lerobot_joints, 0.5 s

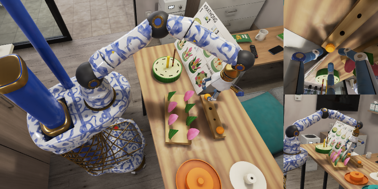R joints 2 61 -58 70 53 85 134, 540 -249 88, -6 18 -98, -97 21 10, 46, tips 0 -32 146, 27 16 147, -27 15 147. Torso joints 571. Base. Camera 55 -512 795, 23 49 -84, 88 -48 -4
{"j1.pos": 1.9, "j2.pos": 60.6, "j3.pos": -57.9, "j4.pos": 70.3, "j5.pos": 52.8, "j6.pos": 85.1, "j7.pos": 134.1, "grip.pos": 33, "thumb_x.pos": 0.0, "thumb_y.pos": -31.7, "thumb_z.pos": 146.5, "index_x.pos": 26.9, "index_y.pos": 15.6, "index_z.pos": 146.8, "middle_x.pos": -26.8, "middle_y.pos": 15.4, "middle_z.pos": 146.9, "t1.pos": 571.3, "forward.pos": 0.0, "left.pos": 0.0, "turn_left.pos": 0.0}

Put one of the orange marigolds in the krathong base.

{"j1.pos": 2.0, "j2.pos": 61.2, "j3.pos": -57.5, "j4.pos": 70.6, "j5.pos": 53.1, "j6.pos": 84.2, "j7.pos": 133.8, "grip.pos": 33, "thumb_x.pos": 0.0, "thumb_y.pos": -31.8, "thumb_z.pos": 146.5, "index_x.pos": 27.0, "index_y.pos": 15.6, "index_z.pos": 146.8, "middle_x.pos": -26.9, "middle_y.pos": 15.4, "middle_z.pos": 146.9, "t1.pos": 571.3, "forward.pos": 0.1, "left.pos": 0.1, "turn_left.pos": 0.0}
